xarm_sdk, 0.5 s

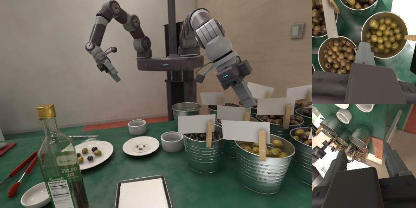R 456 -45 270, -3 73 -68, -61 -55 -57, 72. L 519 608 219, -16 48 -86, 99 3 -17, 0. Camera 1052 690 376, -75 -60 -29, -61 79 -7
right.set_servo_cartesian([456.2, -45.2, 269.9, -140.1, 27.3, -26.8])
right.set_gripper_position(656)
left.set_servo_cartesian([519.1, 608.4, 218.9, -169.1, -28.3, 86.7])
left.set_gripper_position(0)

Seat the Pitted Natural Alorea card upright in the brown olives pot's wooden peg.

right.set_servo_cartesian([456.3, -45.1, 269.9, -140.1, 27.3, -26.8])
left.set_servo_cartesian([517.6, 608.3, 215.9, -169.2, -28.4, 86.7])
